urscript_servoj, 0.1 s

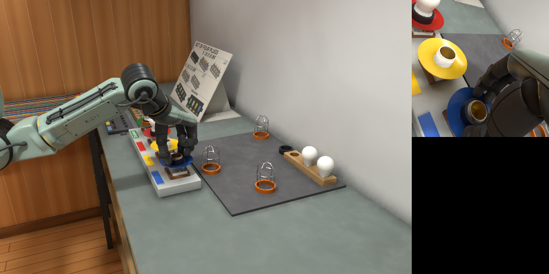R joints -1 -6 121 25 -86 -39, 478 108 90, 1 0 -100, 71 71 1, 48, tips 19 23 149, 31 90 150, 8 89 150, -13 49 80. Torso joints 704. Base. Camera 419 -762 512, 15 91 -39, 98 -17 -3
servoj([-0.0224, -0.0984, 2.1043, 0.4301, -1.5040, -0.6853])
rq_move(149)
set_thumb([0.019, 0.023, 0.149])
set_index([0.031, 0.090, 0.150])
set_middle([0.008, 0.089, 0.150])
set_ring([-0.013, 0.049, 0.080])
set_torso([0.704])
set_base([0.000, 0.000, 0.0000])

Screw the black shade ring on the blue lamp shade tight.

servoj([0.0314, -0.0048, 2.0066, 0.5850, -1.6751, -0.9810])
rq_move(156)
set_thumb([0.019, 0.025, 0.149])
set_index([0.031, 0.086, 0.149])
set_middle([0.008, 0.087, 0.150])
set_base([0.000, 0.000, -0.0002])
